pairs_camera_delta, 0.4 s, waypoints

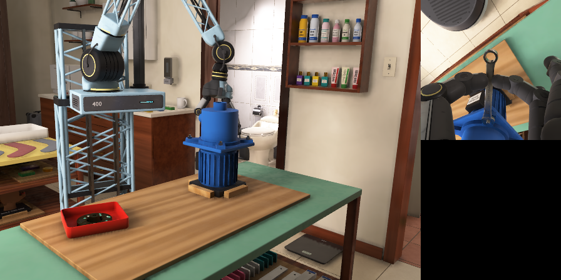R 10 -53 1474, -13 98 17, 98 11 16, 4, tips 0 -16 158, 30 95 176, 0 11 160, -30 94 176. Base. Camera 1240, 2 -98 -21

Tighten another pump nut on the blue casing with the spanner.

position x=+46 y=+0 z=+0 rotation rx=-0.4 ry=+21.9 rz=+4.1 grip=-4 thumb thumb_x=+0 thumb_y=+7 thumb_z=-4 index index_x=+0 index_y=+0 index_z=+0 middle middle_x=+0 middle_y=-9 middle_z=-5 ring ring_x=+0 ring_y=+0 ring_z=+0 | base forward=+0 left=+0 turn_left=+0.0
